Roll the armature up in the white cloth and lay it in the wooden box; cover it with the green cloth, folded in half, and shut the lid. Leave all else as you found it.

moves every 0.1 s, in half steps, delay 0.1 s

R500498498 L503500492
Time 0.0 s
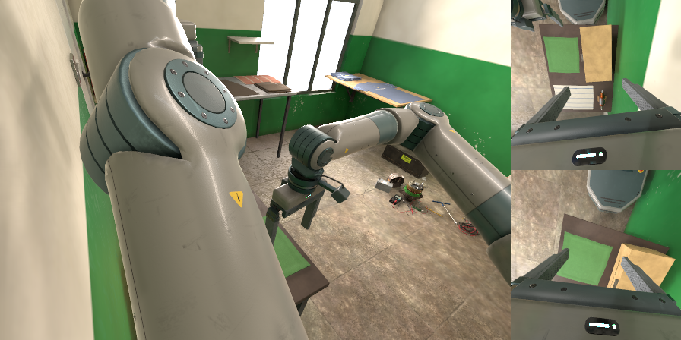C536 R534630354500600500422500438128e610561391 L460562368500600500422500438128e486529293

B500498501
B499493505
B499485510
B499477515
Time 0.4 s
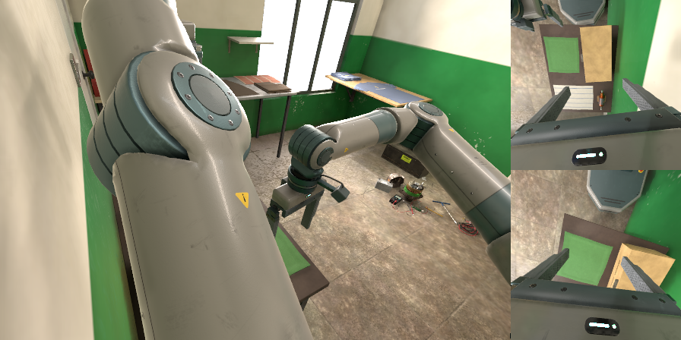C536 R534630354500600500423500436128e610562393 L460562367500600500423500436128e488529294

B499470519
B498463524
B498457528
B498451532
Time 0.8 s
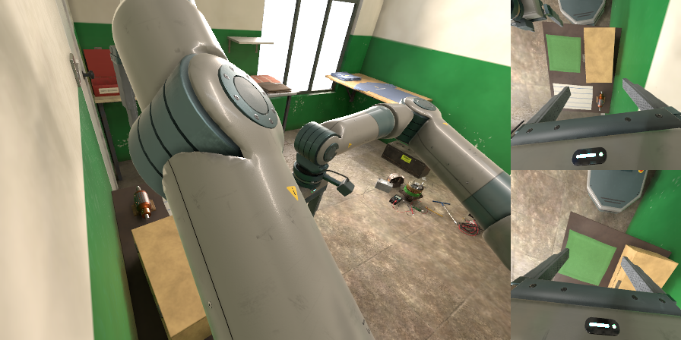C536 R538630359500600500427500432128e611562400 L463562367500600500427500432128e494529296

B498446535
B497441538
B497438540
B498435542
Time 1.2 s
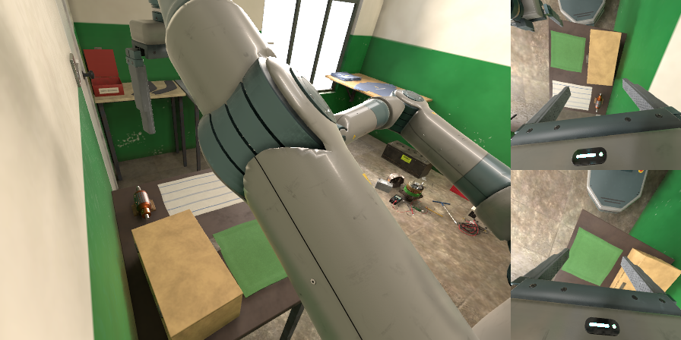C536 R545630369500600500436500423128e612562420 L470562368500600500436500423128e510529301

B498433544
B498431545
B498430545
B498431545
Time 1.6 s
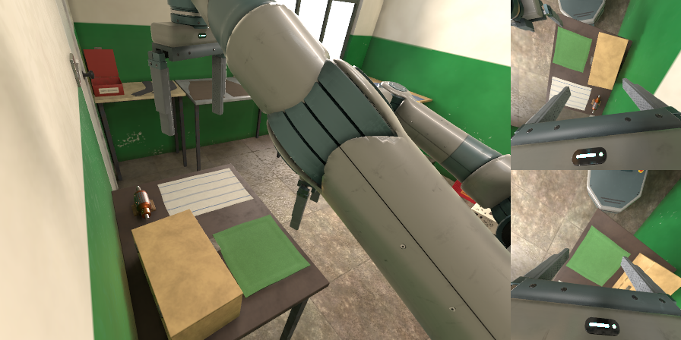C536 R550630381500600500447500415128e610562441 L477562369500600500447500415128e526529309

B498432544
B498434543
B498437541
B498441539
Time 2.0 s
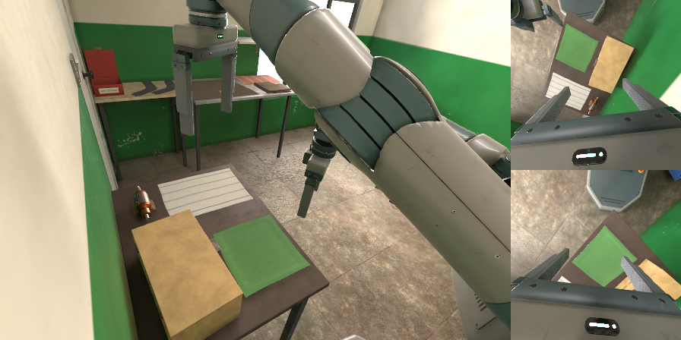C536 R555630393500600500459500409128e606562460 L483562372500600500459500409128e539529318

B498445536
B498449533
B498455529
R502498496 B498462525
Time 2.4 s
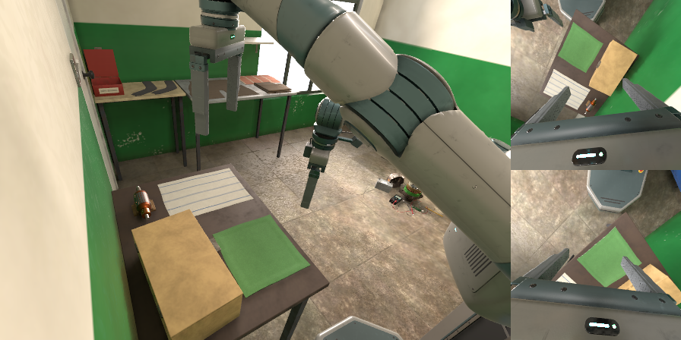C536 R556630402500600500468500405128e600562474 L487562374500600500468500405128e549529326

B498469521
B498475516
B499482511
B500490507
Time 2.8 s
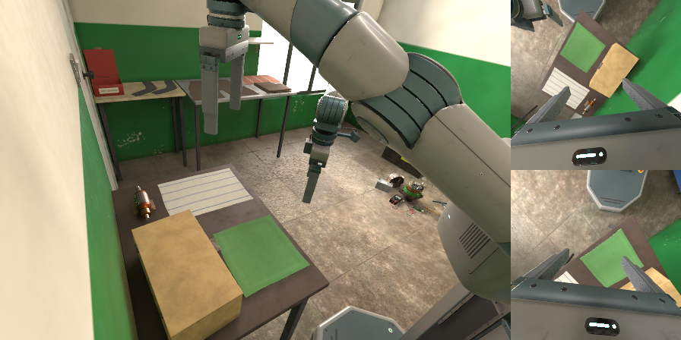C536 R557630407500600500473500404128e597561481 L489562375500600500473500404128e554529330

hold
B501495504
B504488509
B506481516
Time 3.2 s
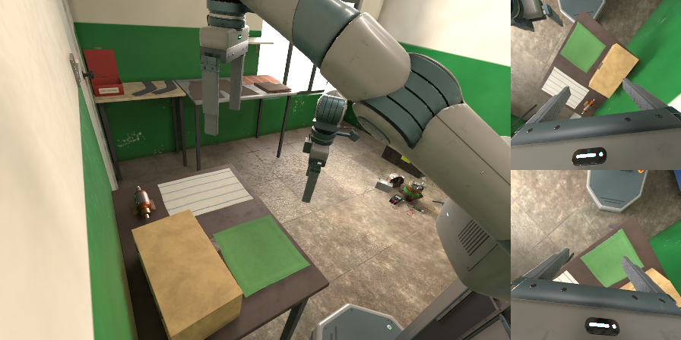C536 R556630407500600500475500403128e595562483 L489562373500600500475500403128e554529332

B508475521
B511468526
B513462531
B515457536
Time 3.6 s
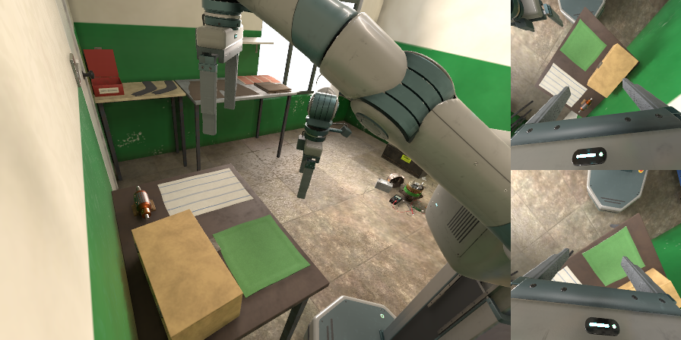C536 R550630413500600500482500402128e583562491 L486562375500600500483500402128e554529337

B517452541
B519447545
B520443548
B522440550
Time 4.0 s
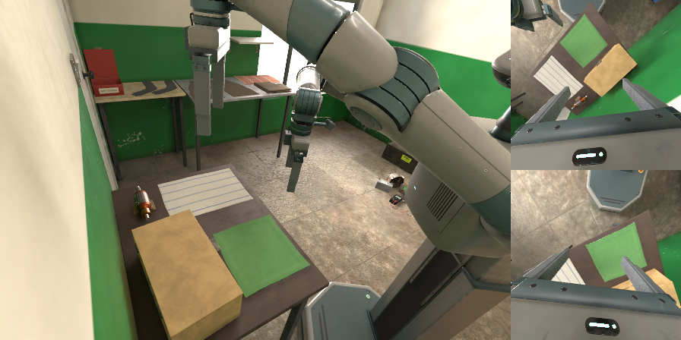C536 R540630420500600500496500400128e562562502 L481562373500600500496500400128e554529345

B523438553
B524435555
B524434556
B525433556
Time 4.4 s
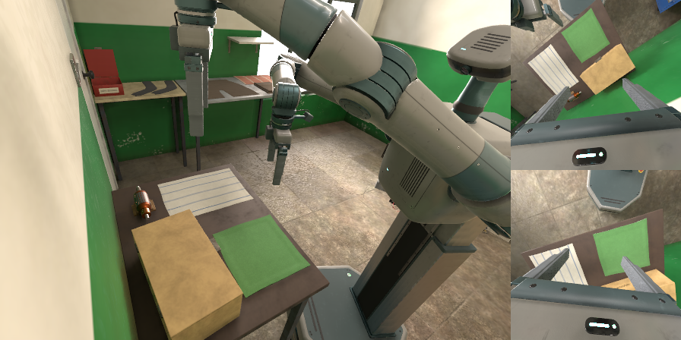C536 R525630427500600500513500401128e533562511 L475562372500600500513500401128e552529356

B525433556
B525434556
B524436555
B523437553
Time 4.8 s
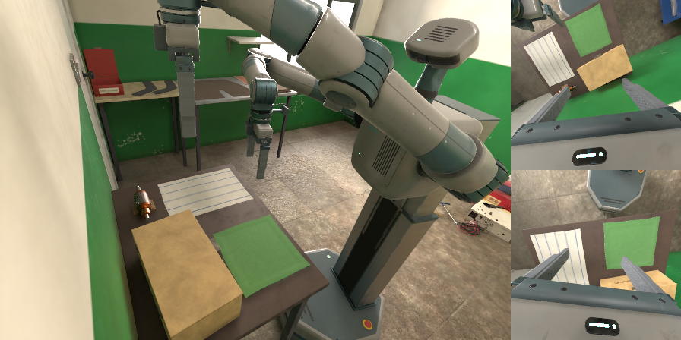C536 R509630432500600500529500404128e503562516 L469562369501600500529500404128e547529366

B521440551
B520444548
B519448544
B517452540
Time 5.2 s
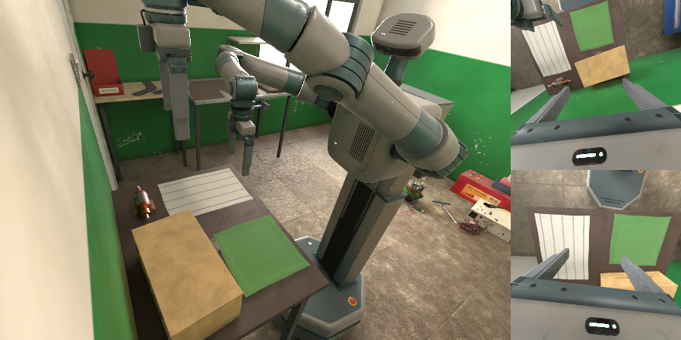C536 R495630434500600500543500410128e476562516 L465562365501600500543500410128e543529374

B515457536
B513462531
B511468526
B508475521
